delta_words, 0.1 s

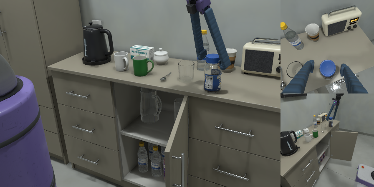R 297 435 1270, 29 92 27, 55 7 -83, 112. Camera 1386, -2 42 91, 100 6 0

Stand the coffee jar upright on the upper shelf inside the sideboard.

R right 1 down 19 near 1 tipaway 3 ccw 6 tipright 8
